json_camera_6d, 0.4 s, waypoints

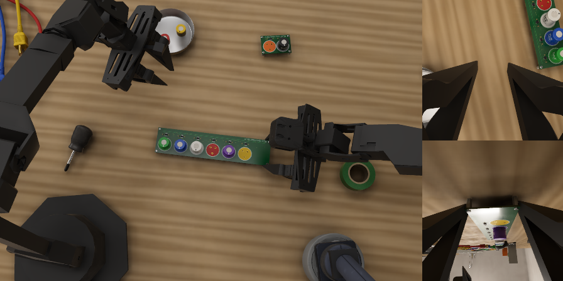R 109 23 850, -64 9 76, -13 97 -23, 49. L -86 -121 813, 46 38 80, -36 91 -22, 29. Camera 849, 0 -24 -97
{"right": {"position": [0.109, 0.023, 0.850], "rotation": [0.759, 0.242, 0.605, -0.128, 0.966, -0.226], "gripper": 0.049}, "left": {"position": [-0.086, -0.121, 0.813], "rotation": [0.810, 0.185, -0.557, -0.360, 0.906, -0.223], "gripper": 0.029}}

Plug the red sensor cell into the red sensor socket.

{"right": {"position": [0.109, 0.023, 0.850], "rotation": [0.758, 0.242, 0.605, -0.128, 0.966, -0.226], "gripper": 0.039}, "left": {"position": [-0.101, -0.213, 0.840], "rotation": [0.812, 0.159, -0.561, -0.338, 0.913, -0.230], "gripper": 0.029}}
